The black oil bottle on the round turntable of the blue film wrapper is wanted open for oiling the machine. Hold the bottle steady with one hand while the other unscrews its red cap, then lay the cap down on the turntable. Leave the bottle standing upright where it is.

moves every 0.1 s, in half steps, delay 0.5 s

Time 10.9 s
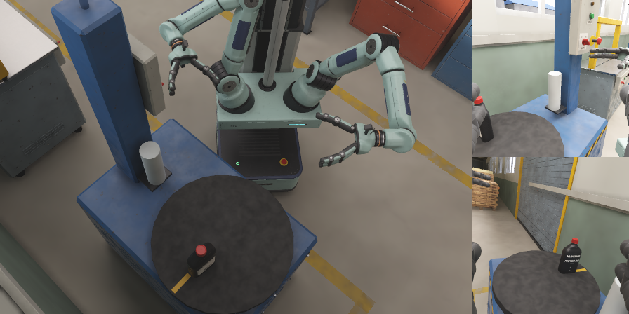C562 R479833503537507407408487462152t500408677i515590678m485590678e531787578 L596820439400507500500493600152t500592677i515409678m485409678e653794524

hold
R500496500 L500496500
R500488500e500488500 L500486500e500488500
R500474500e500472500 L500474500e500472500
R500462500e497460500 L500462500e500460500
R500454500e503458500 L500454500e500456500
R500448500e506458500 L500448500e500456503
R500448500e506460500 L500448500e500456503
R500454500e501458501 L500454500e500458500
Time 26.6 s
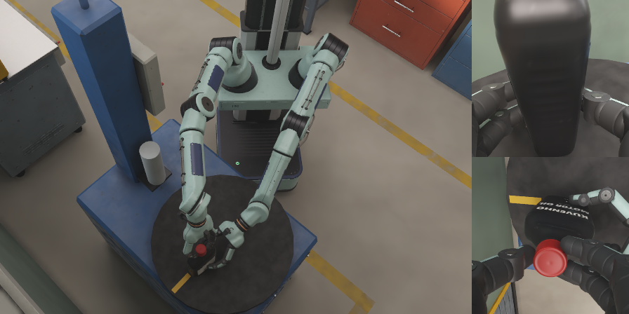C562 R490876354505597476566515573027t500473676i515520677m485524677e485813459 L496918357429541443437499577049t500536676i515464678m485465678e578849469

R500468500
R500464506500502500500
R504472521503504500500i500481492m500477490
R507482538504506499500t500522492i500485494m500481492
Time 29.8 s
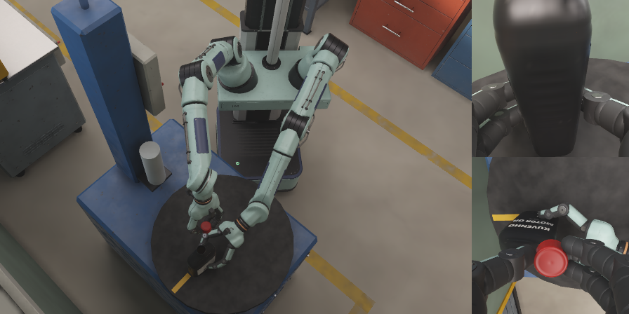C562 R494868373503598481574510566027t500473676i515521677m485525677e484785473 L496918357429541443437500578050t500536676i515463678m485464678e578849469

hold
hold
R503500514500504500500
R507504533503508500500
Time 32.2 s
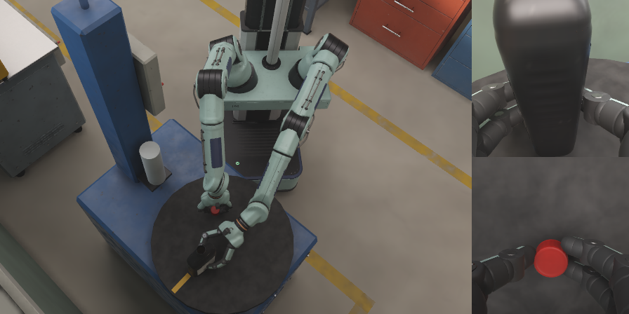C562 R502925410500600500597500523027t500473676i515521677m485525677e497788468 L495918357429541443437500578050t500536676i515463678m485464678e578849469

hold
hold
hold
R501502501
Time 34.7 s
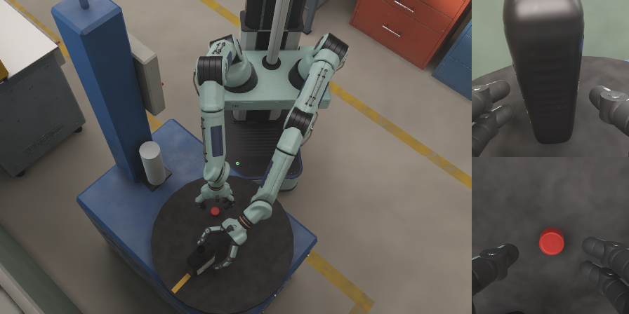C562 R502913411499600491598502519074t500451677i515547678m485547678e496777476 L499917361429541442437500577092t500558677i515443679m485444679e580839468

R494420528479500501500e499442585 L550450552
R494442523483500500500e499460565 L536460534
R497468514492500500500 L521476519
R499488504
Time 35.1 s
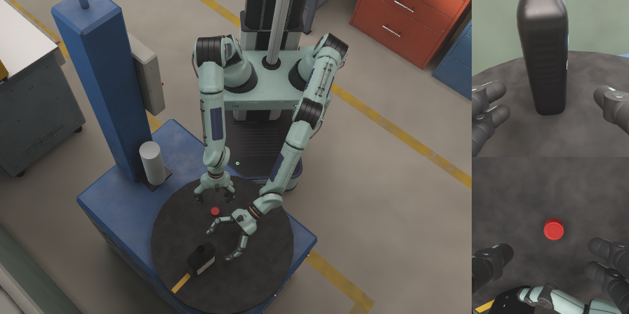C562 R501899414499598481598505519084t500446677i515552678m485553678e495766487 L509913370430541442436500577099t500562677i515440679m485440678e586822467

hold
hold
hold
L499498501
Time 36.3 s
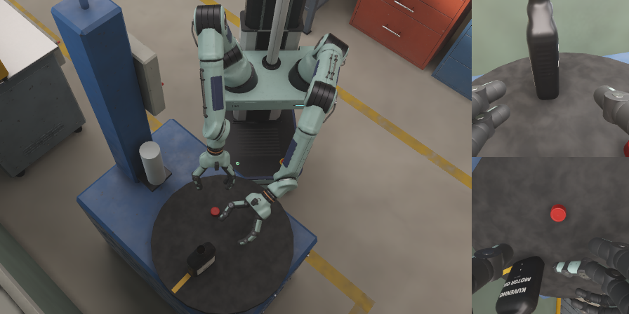C562 R500881419498594466598508518084t500446677i515552678m485553678e494753506 L521902381429541442437500578099t500562677i515440679m485440678e592803471

hold
hold
hold
hold
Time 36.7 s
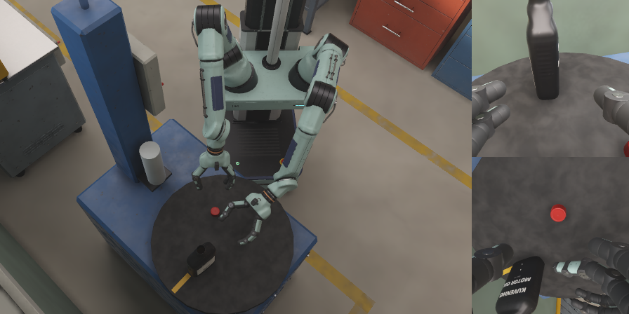C562 R500881419498594466598508518084t500446677i515552678m485553678e494753506 L521902381429541442437500578099t500562677i515440679m485440678e592803471

hold
hold
hold
hold
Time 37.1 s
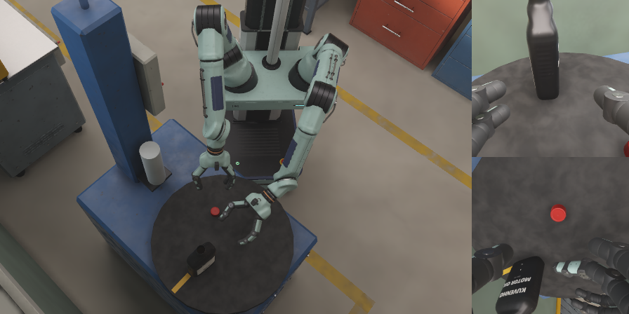C562 R500881419498594466598508518084t500446677i515552678m485553678e494753506 L521902381429541442437500578099t500562677i515440679m485440678e592803471

done
